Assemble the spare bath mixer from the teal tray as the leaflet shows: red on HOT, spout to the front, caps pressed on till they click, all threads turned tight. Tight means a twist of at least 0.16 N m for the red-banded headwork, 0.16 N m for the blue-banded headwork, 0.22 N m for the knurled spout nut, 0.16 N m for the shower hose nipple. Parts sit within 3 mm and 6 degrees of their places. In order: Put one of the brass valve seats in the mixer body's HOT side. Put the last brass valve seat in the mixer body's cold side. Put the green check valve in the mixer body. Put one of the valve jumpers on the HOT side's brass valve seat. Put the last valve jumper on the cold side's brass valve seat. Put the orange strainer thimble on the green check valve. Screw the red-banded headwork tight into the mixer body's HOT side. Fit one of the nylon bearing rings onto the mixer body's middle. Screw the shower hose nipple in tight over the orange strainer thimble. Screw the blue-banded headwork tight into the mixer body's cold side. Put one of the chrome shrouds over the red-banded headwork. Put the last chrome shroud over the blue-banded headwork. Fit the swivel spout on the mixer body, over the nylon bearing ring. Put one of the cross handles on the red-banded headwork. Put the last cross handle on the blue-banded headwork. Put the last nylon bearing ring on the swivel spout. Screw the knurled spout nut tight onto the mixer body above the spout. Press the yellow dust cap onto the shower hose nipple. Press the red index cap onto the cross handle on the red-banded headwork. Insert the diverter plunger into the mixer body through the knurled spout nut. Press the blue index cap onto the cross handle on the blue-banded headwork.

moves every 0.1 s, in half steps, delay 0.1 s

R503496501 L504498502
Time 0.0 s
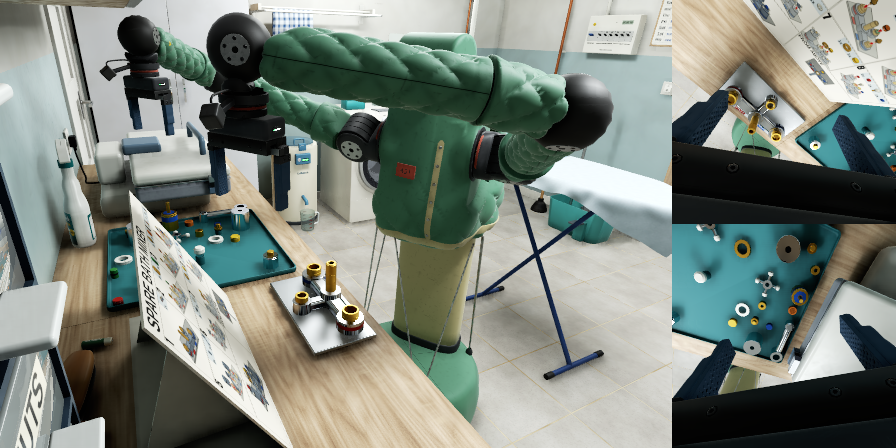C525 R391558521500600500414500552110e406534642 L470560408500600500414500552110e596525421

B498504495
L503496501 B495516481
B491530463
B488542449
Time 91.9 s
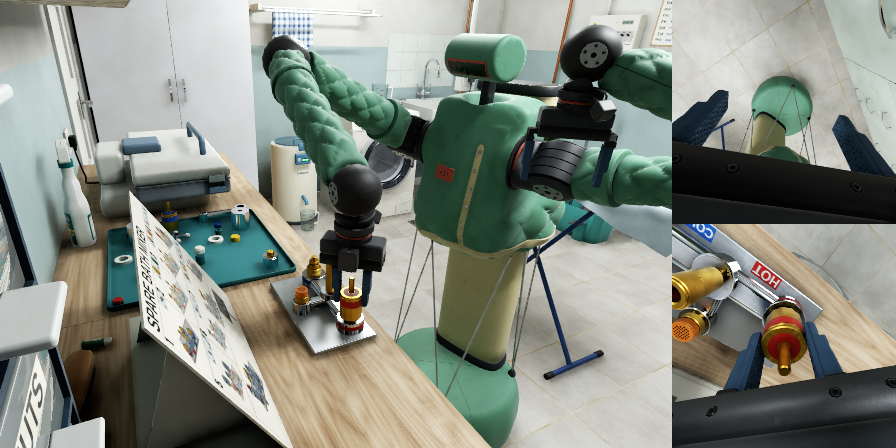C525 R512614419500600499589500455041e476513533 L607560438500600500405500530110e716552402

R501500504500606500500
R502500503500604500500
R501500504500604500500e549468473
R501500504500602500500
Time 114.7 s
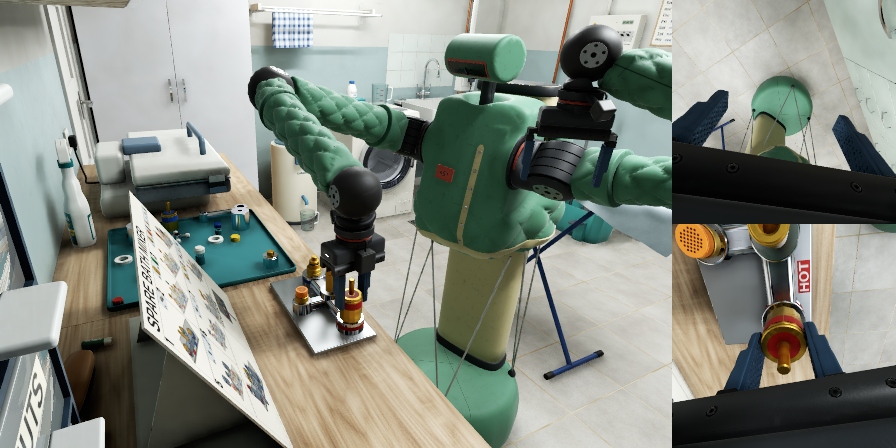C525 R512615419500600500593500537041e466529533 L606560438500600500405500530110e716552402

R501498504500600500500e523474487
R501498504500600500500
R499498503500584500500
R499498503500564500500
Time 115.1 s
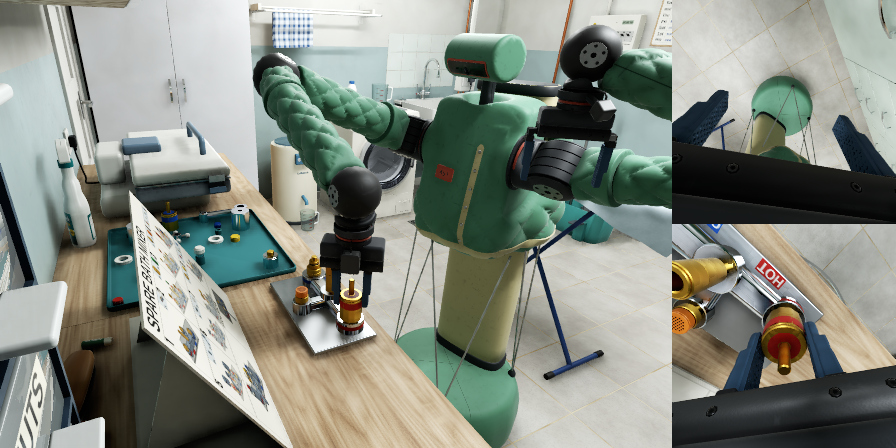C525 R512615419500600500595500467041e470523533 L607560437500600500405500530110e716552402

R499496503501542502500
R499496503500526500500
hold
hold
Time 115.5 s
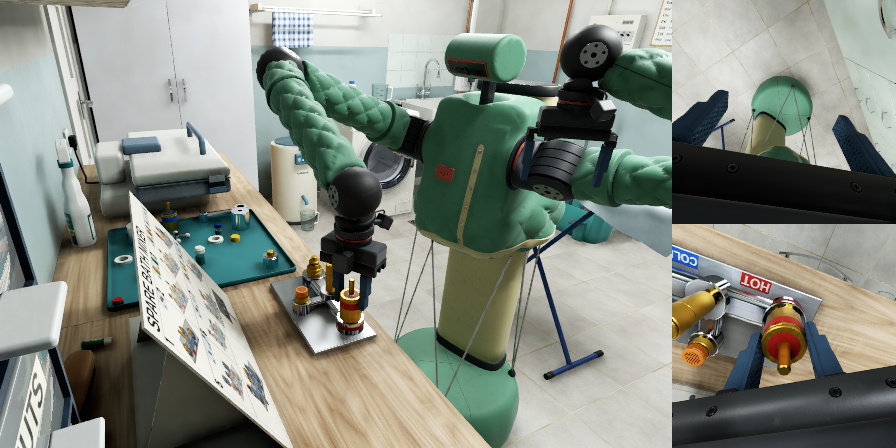C525 R512615419500600500583500445041e471521533 L607560437500600500405500530110e716552402

R501496504500504500510
hold
hold
hold
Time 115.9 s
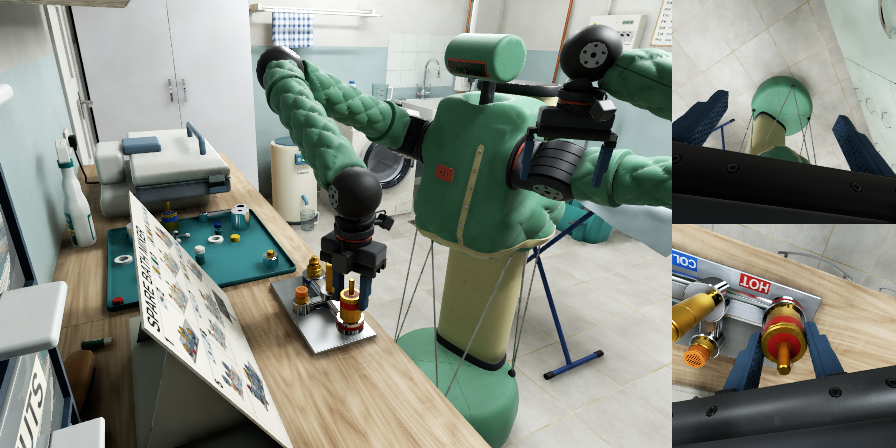C525 R512615419500600500583500444051e471521533 L607560437500600500405500530110e716552402

hold
hold
R499486503
R499470503
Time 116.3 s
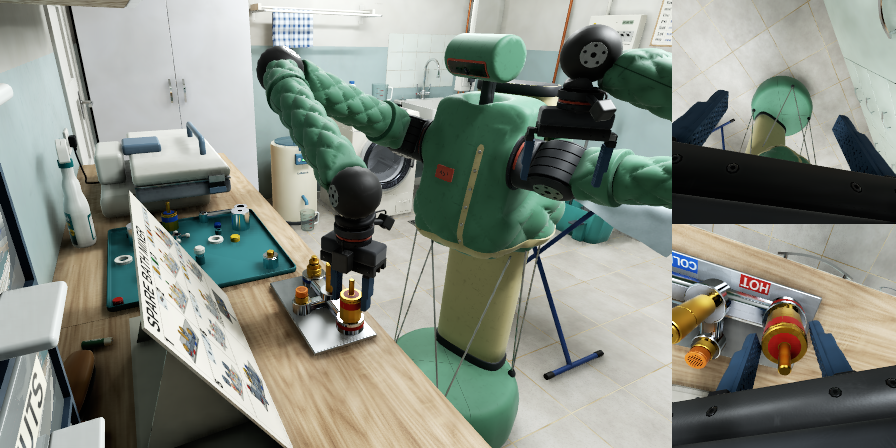C525 R512614419500600500582500443051e471520533 L606560437500600500405500530110e716552402

R496444505498498501500
R492422513498494501500e505476511
R479414529500488500500e495474528
R465418544500482500500e484480543
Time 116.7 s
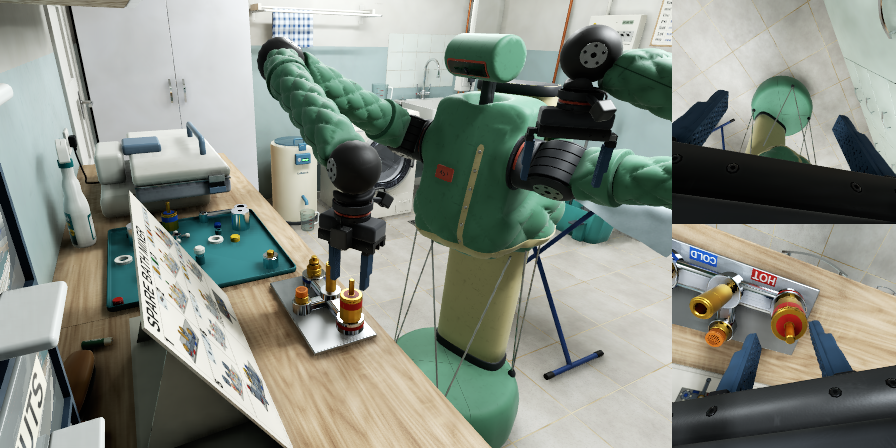C525 R510600421500600500585500447051e471513539 L607560438500600500405500530110e716552402

R448432558500476500500e471490557
R439446567500470500500e463500562
R430460575502466499500e457510568
R431470580502466499500e457514571
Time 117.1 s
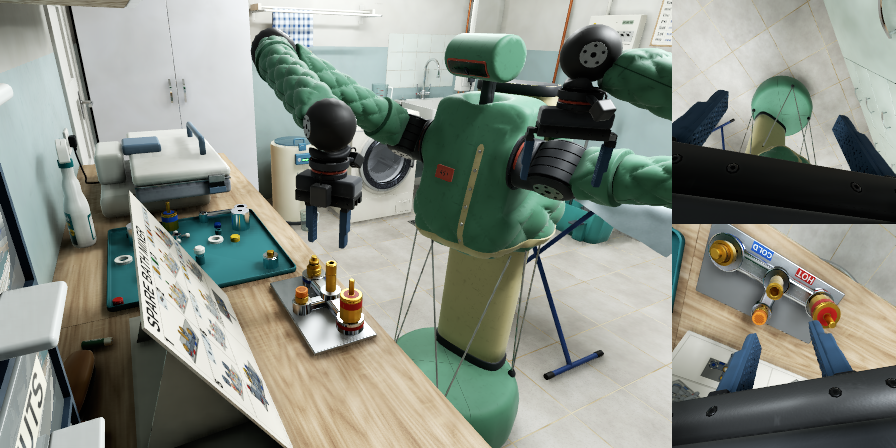C525 R497588435500600500594500466051e463511556 L606560438500600500405500530110e716552402

R431480580500466500500e458520573
R431486580500464500500e459524575
R428494582500464500500e461528573
R428498582500466500500
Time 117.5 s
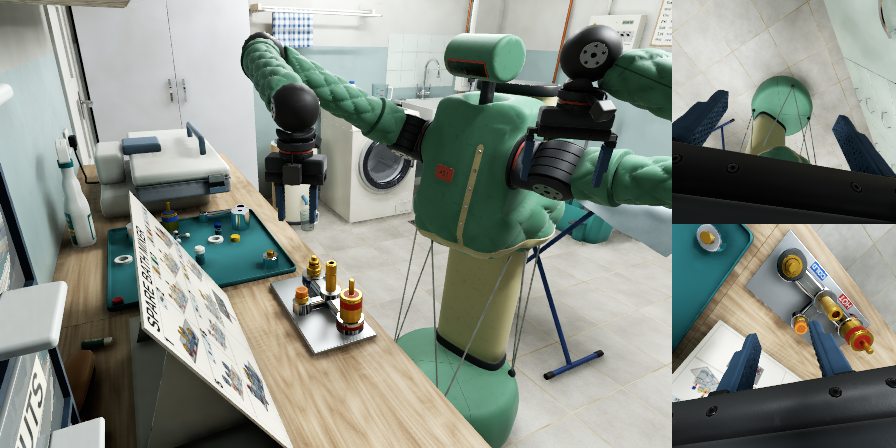C525 R481585452500600499600500493051e453514575 L607560438500600500405500530110e717552402

R429504581501466502500
R430510578501466502500
R429514581502464499500e473536570
R429516581502466499500e477536569
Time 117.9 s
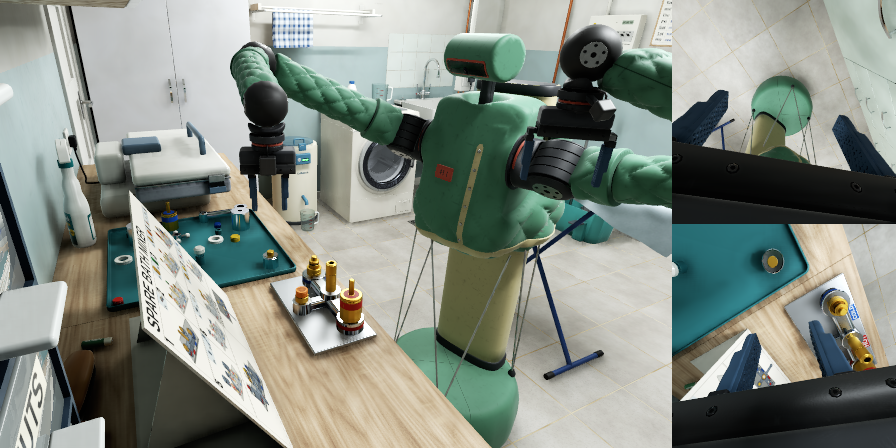C525 R465588469500600500598500519051e446521594 L606560438500600500405500530110e717552402

R433518578500466500500e479538568
R430524578500466500500e480542570
R432528577500466500500e484542565
R435532574501468502500e487544562
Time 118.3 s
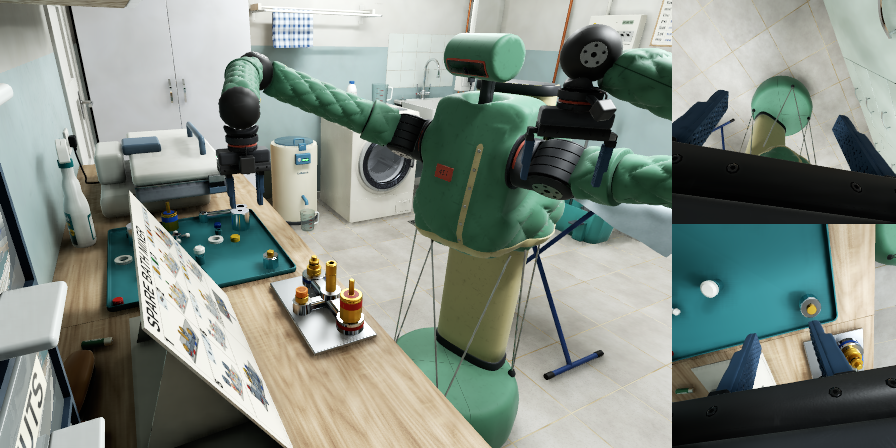C525 R450593485500600500590500544051e442529612 L606560438500600500405500530110e717552402

R433538576501468502500e489546561
R435540572500468500500e491544557
R439546569500470500500e493542553
R440556568500470500500e495544552
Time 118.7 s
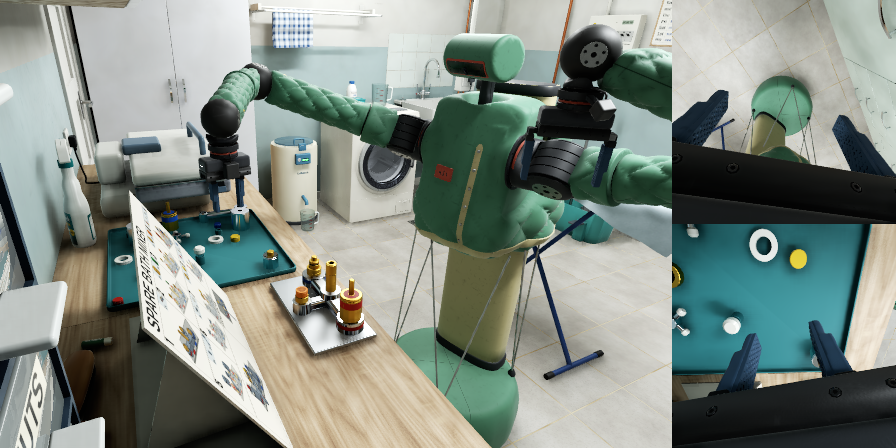C525 R436603501500600500577500564051e441539627 L606560438500600500405500530110e717553402

R447562561500474500500
R454566554500478500500
R467564537501484502500
R483556521501492502500
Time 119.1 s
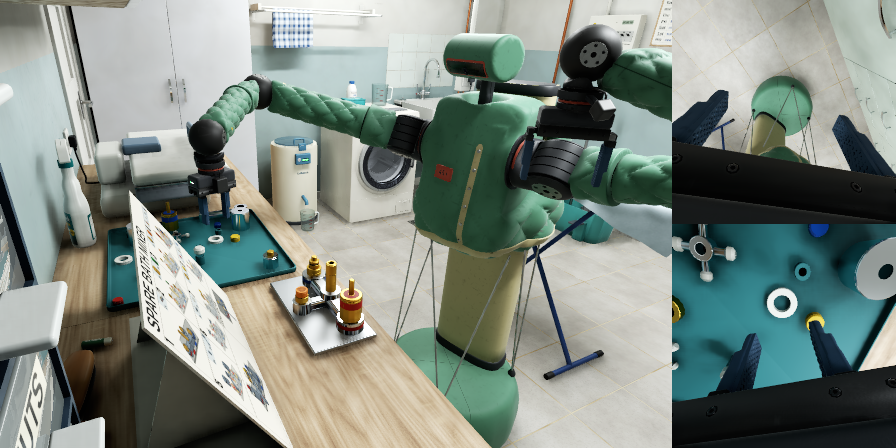C525 R426617511500600500565500576051e440548636 L606560438500600500405500530110e717553402

R492540510500496500500e495514493
R499522506
R501506502
hold
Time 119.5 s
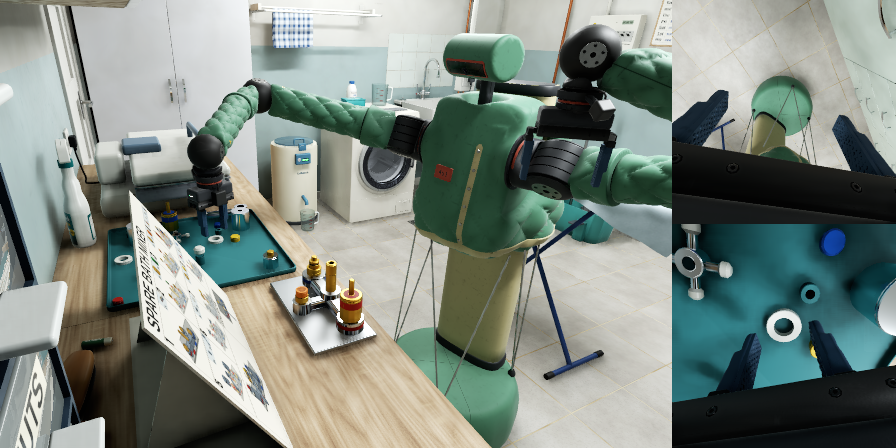C525 R425624513500600500563500577051e440550637 L606560438500600500405500530110e717553402

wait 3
R501498502
R503498501
hold
hold
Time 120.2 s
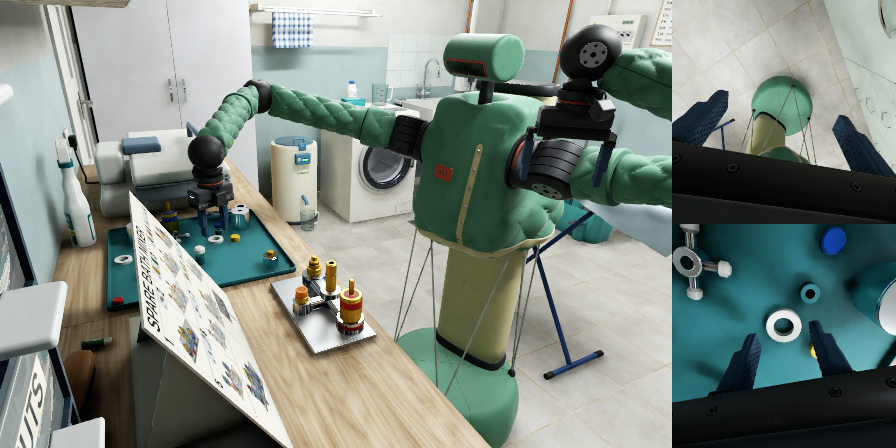C525 R425624512500600500563500577051e440550637 L606560438500600500405500530110e717553402

hold
R501506502
R499514503
R499520503
R499522503
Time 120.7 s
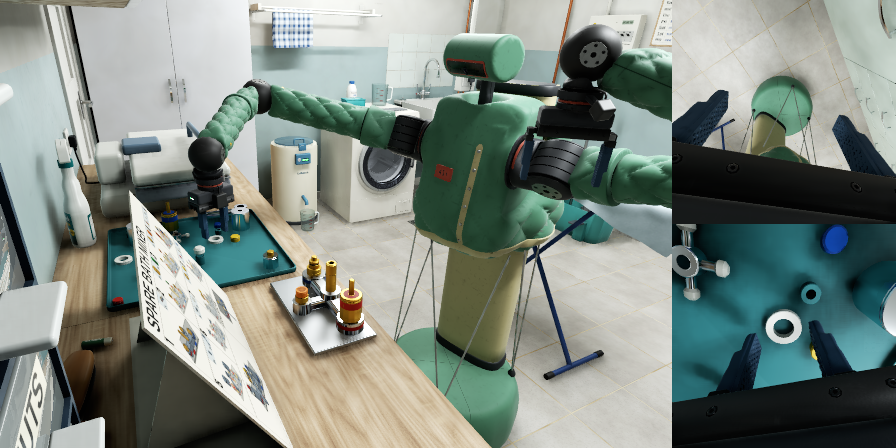C525 R425626512500600500563500577051e439551637 L606560438500600500405500530110e717553402

R501518502
R501510502
hold
hold
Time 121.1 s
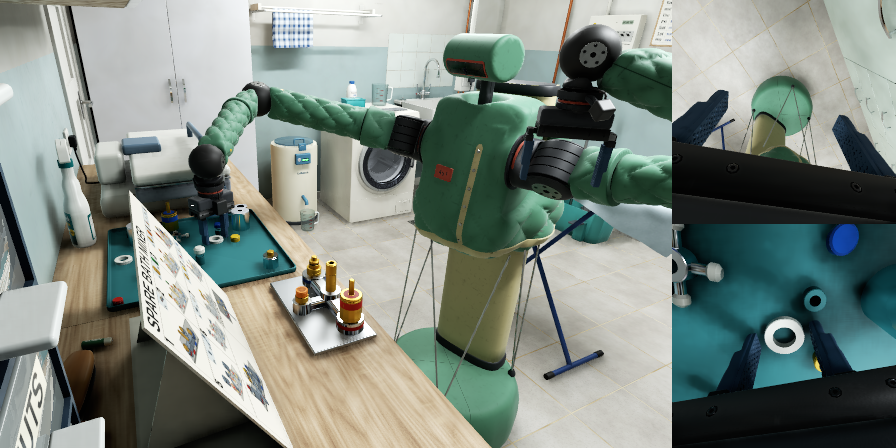C525 R425630512500600500563500577051e439552636 L606560438500600500405500530110e717553402

R501498502500500500460
R501498502500500500460
R501498502500500500460
R501496502498500501490
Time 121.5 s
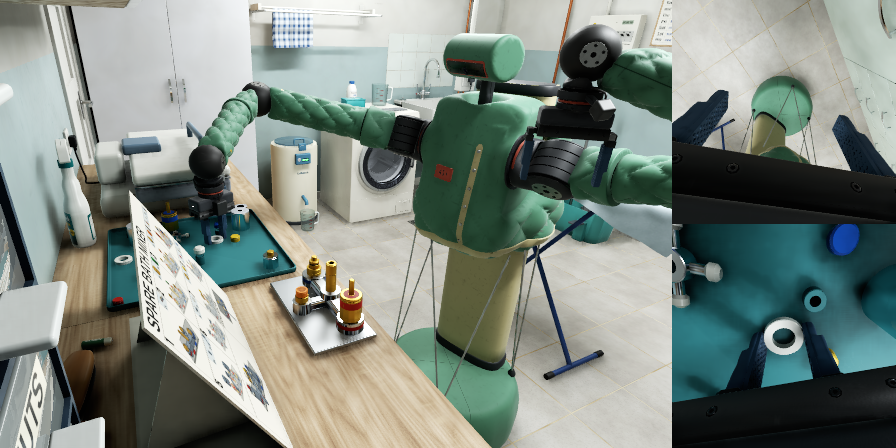C525 R425630512500600500563500577038e439552636 L606560438500600500405500530110e717553402

R501496502498500501490
R501498502500500500490
R501498502
hold
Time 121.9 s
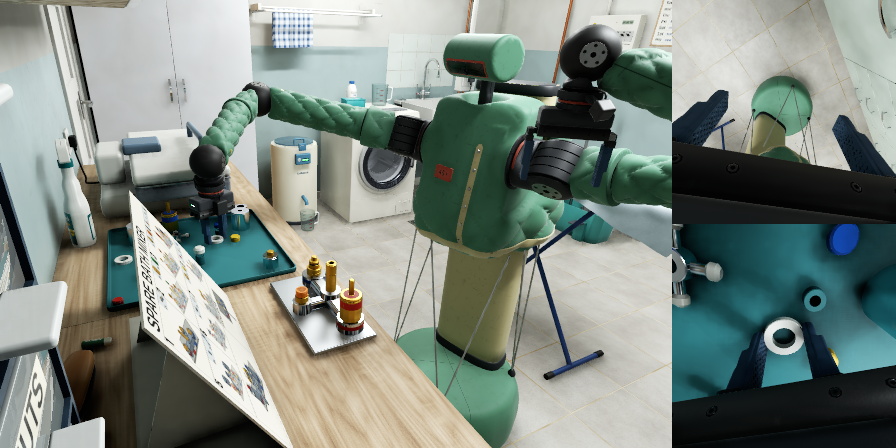C525 R425630512500600500563500577038e439552636 L606560438500600500405500530110e717553402

hold
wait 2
R501486502
R504470499500498500500
R515450490500494500500e500478483
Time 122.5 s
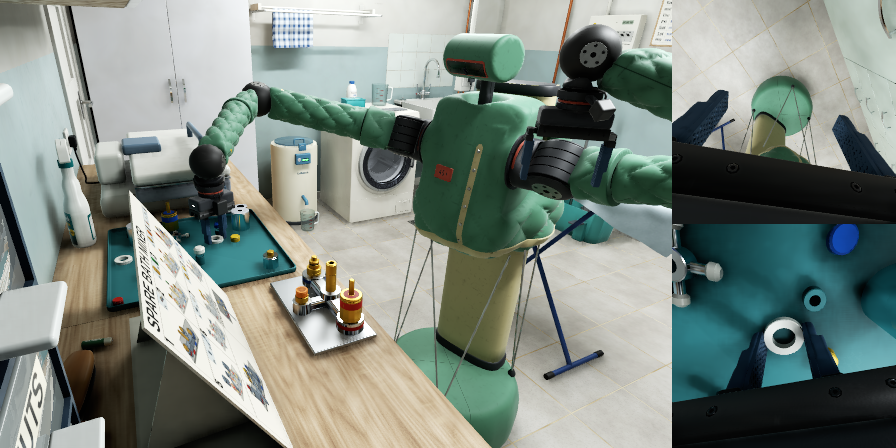C525 R425628512500600500563500577038e439551637 L606560438500600500405500530110e717553402

R529434475500488500500e499470471
R545428459500482500500e498468455
R557434448500478500500e497470443
R565442440500474500500e497470432
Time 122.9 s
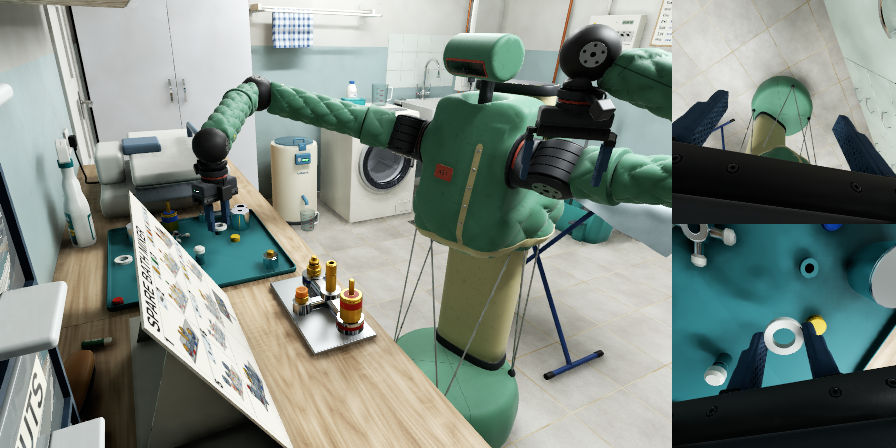C525 R432615505500600500555500584038e440544630 L606560438500600500405500530110e717553402

R569448438500472500500e497472429
R570454437500472500500e498474423
R570460437500472500500e500478422
R571464434499470498500e502478418
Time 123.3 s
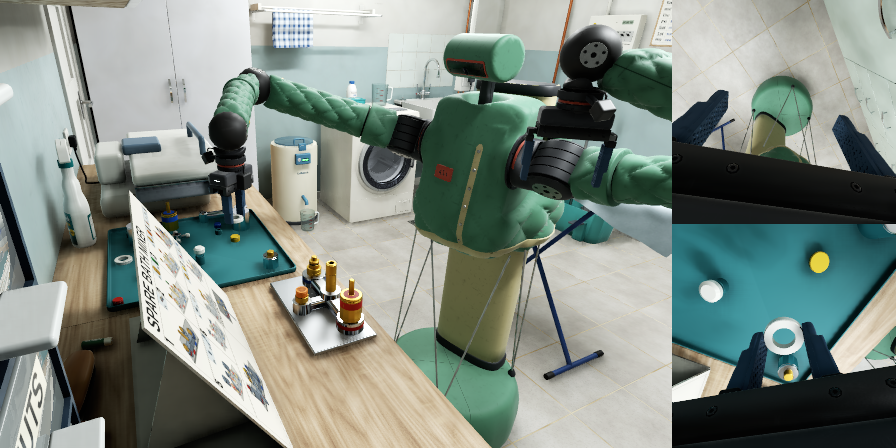C525 R447604491500600500536500593038e440537615 L606560438500600500405500530110e717553402

R571470434499470498500e503482417
R575470433500470500500e506484413
R575474433500470500500e508486409
R573478433499470498500e511488410
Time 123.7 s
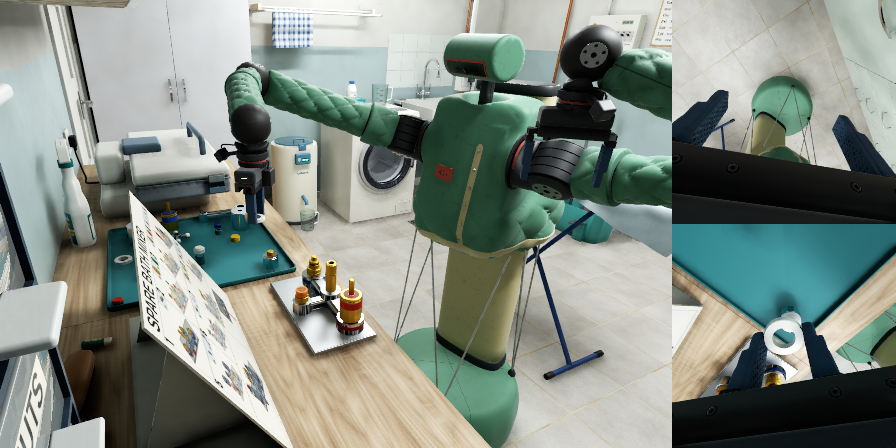C525 R463598476500600501514500599038e441533598 L607560437500600500405500530110e717552402

R573482433499468498500e513492410
R574484431498468501500e517494408
R576484430498468501500e520494403
R575490433500470500500e522500405
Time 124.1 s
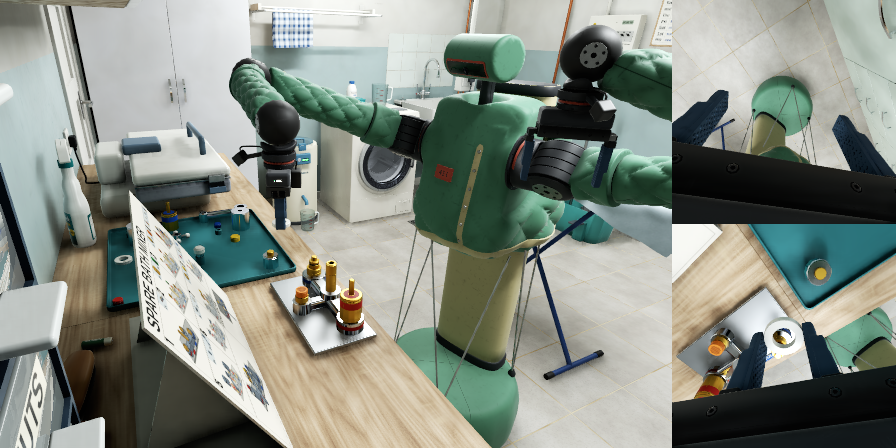C525 R479595460500600500490500599038e445529580 L606560437500600500405500530110e717552402

R575496433499470498500e523506404
R574506434499470498500e524512405
R567514439498472501500e525518410
R552524452498478501500e520522427
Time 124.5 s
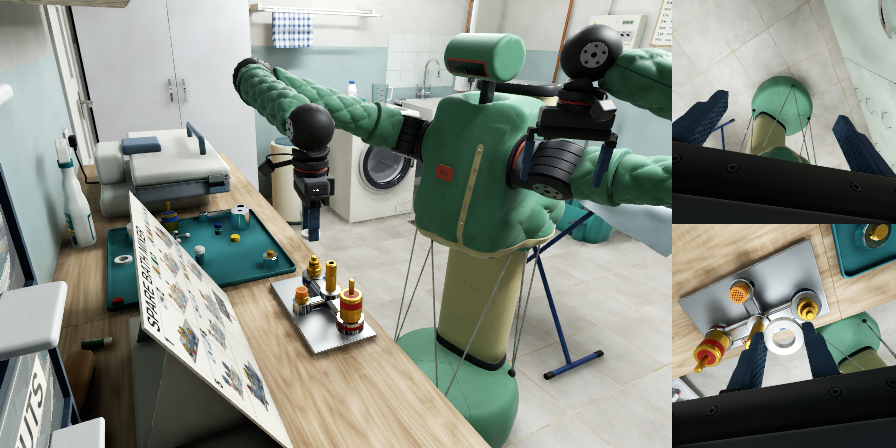C525 R496595445500600501468499595038e451530561 L607560437500600500405500530110e717552402

R539530465499484498500e516522443
R520526484499492498500e507524464
R509518496e502518479
R502508503e501512487
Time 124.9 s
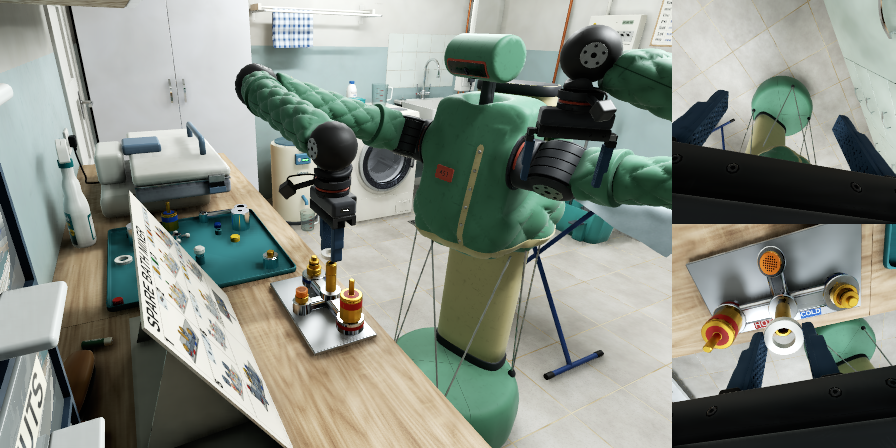C525 R503602438500600500458500591038e452533554 L606560437500600500405500530110e717552402

hold
hold
hold
R498502501
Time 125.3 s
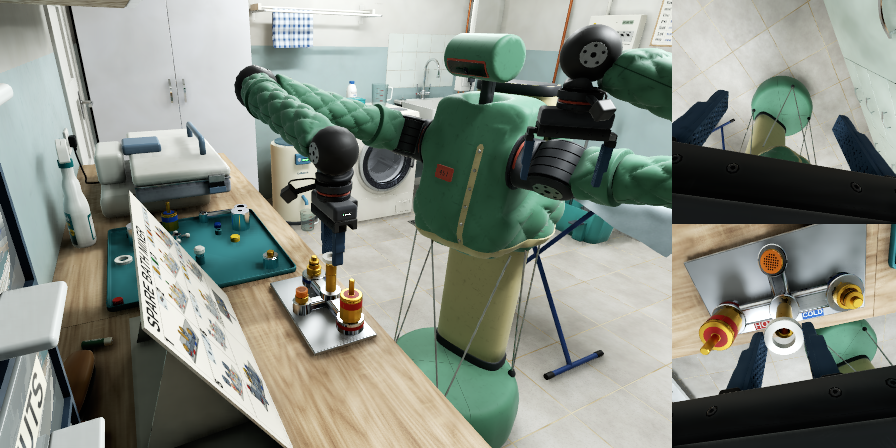C525 R503602439500600500458500591038e452533554 L607560438500600500405500530110e717552402

R497506502
R499506503
R499504503
R499504503
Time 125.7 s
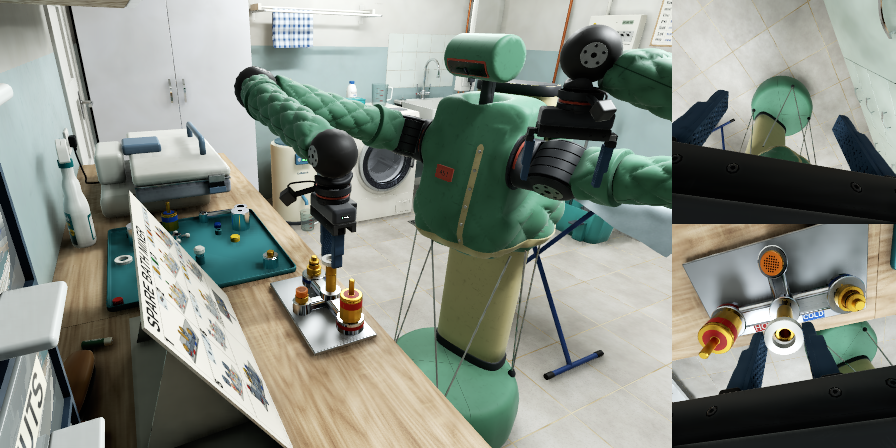C525 R503604438500600500458500591038e452534554 L606560438500600500405500530110e717552402

R499504503
hold
hold
R502500503500498500500
hold
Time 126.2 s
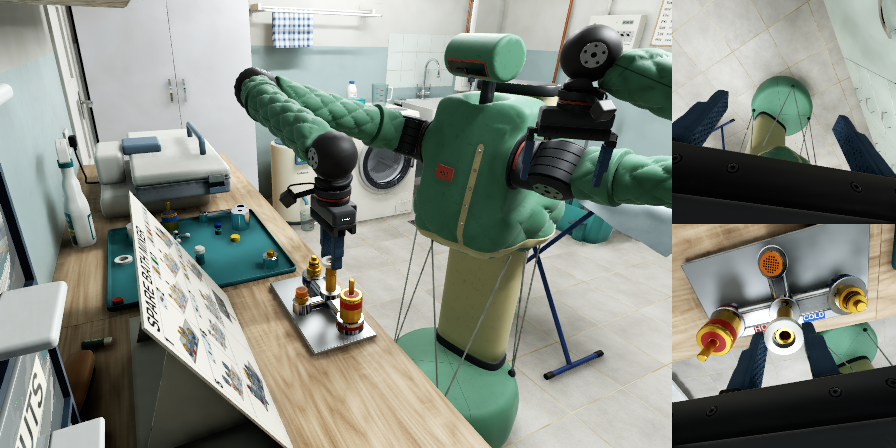C525 R503605438500600500458500591038e452535554 L607560438500600500405500530110e717552402

hold
R501500504
hold
R501502504
R501504504
hold
R501506504
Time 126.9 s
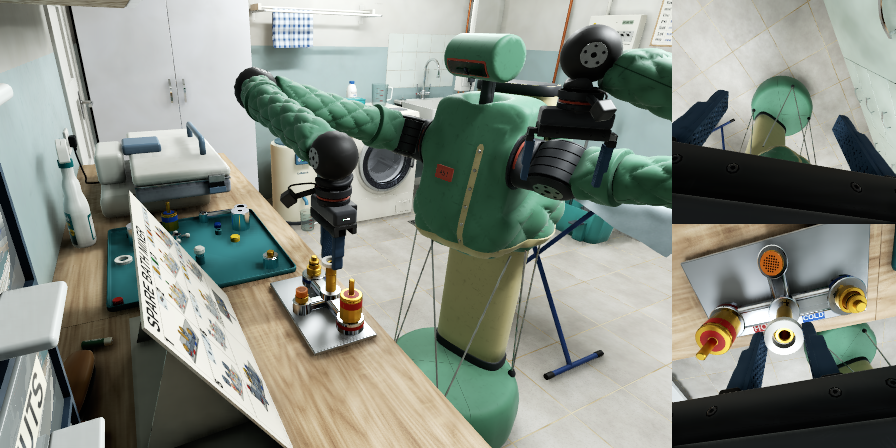C525 R503605439500600500457500590038e452535554 L607560438500600500405500530110e717552402

hold
hold
R501494502
hold
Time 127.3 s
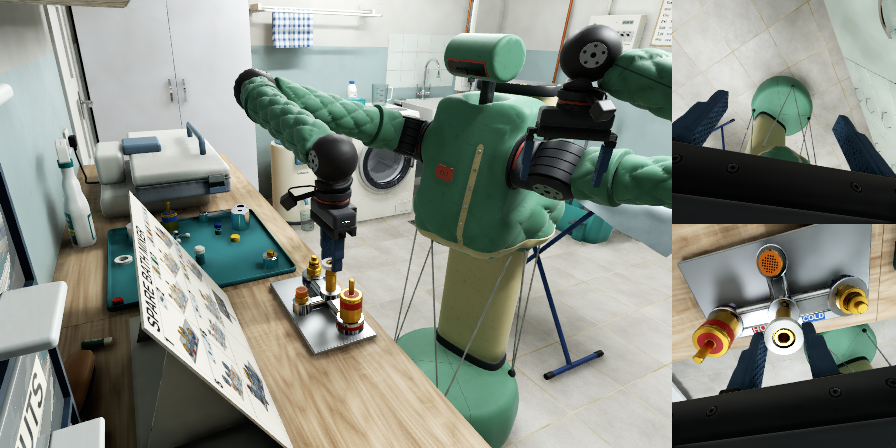C525 R503606439500600500458500591038e452535554 L607560438500600500405500530110e717552402

hold
R499510503
R499524503
R499536503
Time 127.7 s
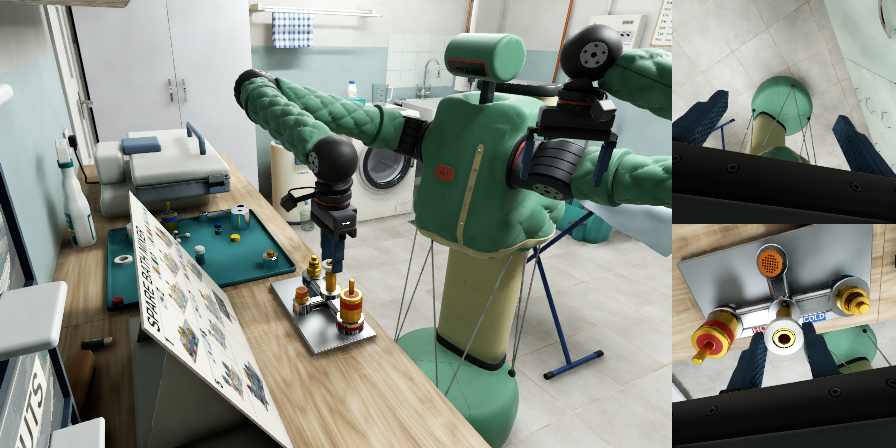C525 R503609439500600500458500591038e452537553 L607560438500600500405500530110e717552402

R499542503
R501542504
R501538504e501520484
R501524502e503514486
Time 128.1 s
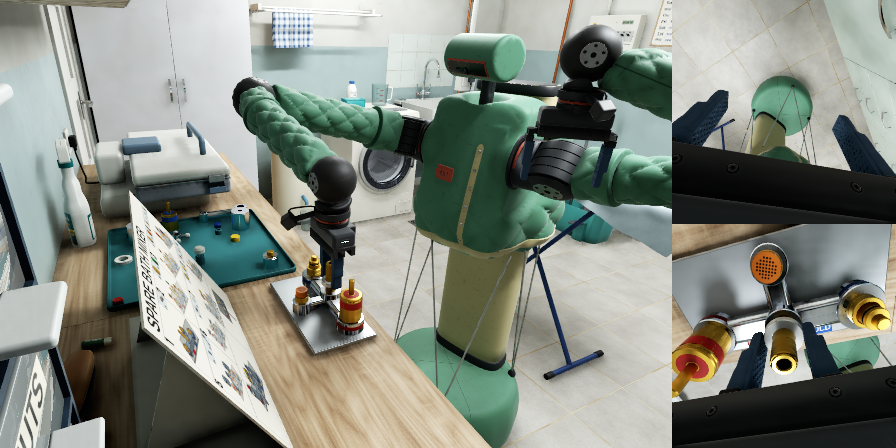C525 R503618439500600500458500591038e451541552 L606560438500600500405500530110e717552402

R501514502
hold
R501500504500500500511
hold
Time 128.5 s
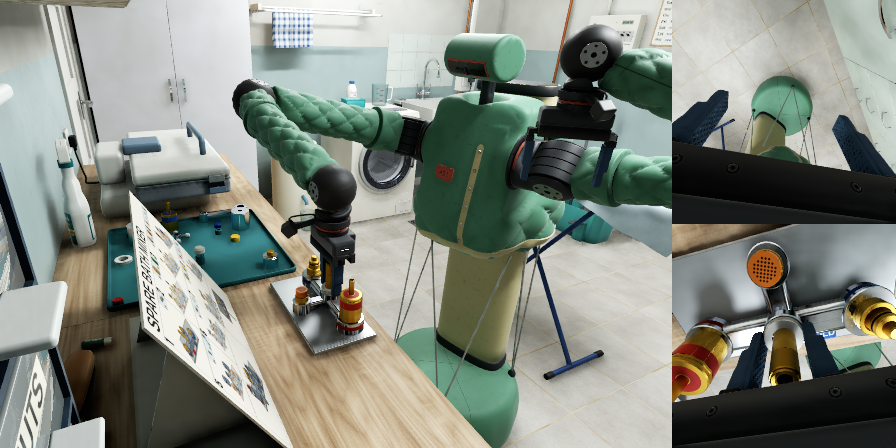C525 R503620439500600500457500591038e451542552 L607560438500600500405500530110e717552402

hold
hold
hold
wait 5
R499486503
